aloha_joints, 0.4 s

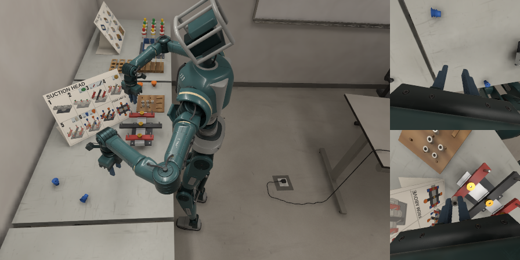R joints 82 27 -91 100 -98 87 4, 434 -71 1009, 0 0 -100, -94 35 0, 15. L joints 113 94 -118 122 -94 86 -160, 321 413 1040, 0 0 -100, -16 -99 0, 34. Torso joints 505. Base. Camera -84 974 1970, 9 -69 -72, -97 -21 7
[1.964, 1.641, -2.060, 2.136, -1.644, 1.505, -2.801, 0.31, 1.423, 0.472, -1.589, 1.754, -1.715, 1.516, 0.069, 0.13, 0.505, 0.000, 0.000, 0.000]

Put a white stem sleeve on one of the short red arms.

[1.965, 1.641, -2.059, 2.136, -1.643, 1.506, -2.801, 0.31, 1.397, 0.386, -1.605, 1.668, -1.742, 1.485, 0.088, 0.10, 0.505, 0.000, 0.000, 0.000]
